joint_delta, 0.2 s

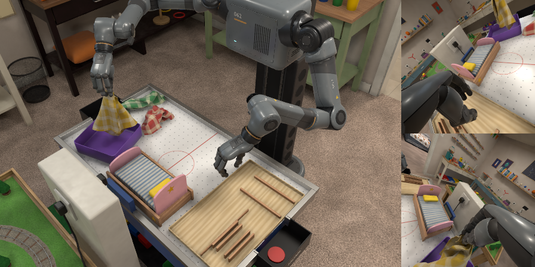R joints 45 77 -37 110 84 -52 7, 627 -243 281, 10 11 -99, 82 55 14, 0, tips 15 40 125, 24 54 126, 6 54 125, -13 47 121. L joints 5 30 -6 126 38 -84 -2, 515 232 149, 1 0 -100, -87 49 0, 30, tips 17 -24 123, 26 -70 124, 6 -70 124, -15 -70 121. Torso joints 631. Base. Camera 1134 753 1070, -50 -52 -69, -70 72 -4

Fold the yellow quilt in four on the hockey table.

R513535523505599498431500t505530488i499482493m500491496r500500500 L499500499499499502499501t500500500i500500500m500500500r500500500 T501 B500500500
